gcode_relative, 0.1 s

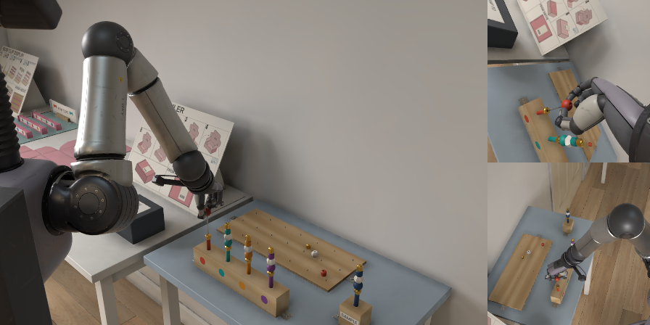R 398 -257 146, -1 0 -100, 98 -22 -1, 8, tips 15 23 90, 16 51 91, 5 37 59, -8 34 53. Base. Camera -625 -527 764, 90 16 -41, 17 -99 -1

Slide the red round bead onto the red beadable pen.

G91 G1 X-0.3 Y-0.2 Z-9.1 A0.0 B0.0 C0.0 S5.9
